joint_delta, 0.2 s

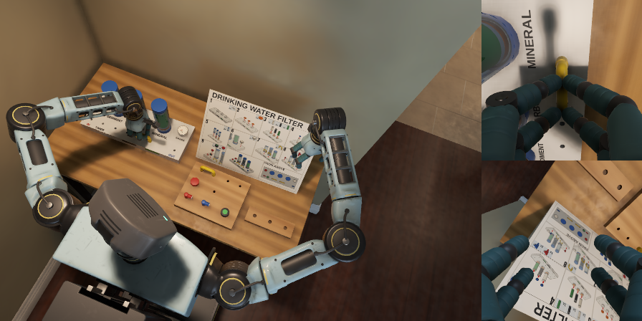R joints 115 53 -104 83 -76 98 80, 522 -313 310, 0 0 -100, -64 77 0, 60, tips 19 -38 131, 19 38 131, -19 38 131, -19 -38 131. L joints 94 56 -113 96 -90 70 -140, 487 287 85, 0 0 -100, -100 0 0, 0, tips 19 8 131, 19 -8 131, -19 -8 131, -19 8 131. Torso joints 681. Base. Camera -33 -218 1322, 41 9 -91, 36 -93 8

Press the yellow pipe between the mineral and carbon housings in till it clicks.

R499496500495500500499499t500500500i500500500m500500500r500499500 L484492496487495485497500t500500500m500500500r500500500 B500500500
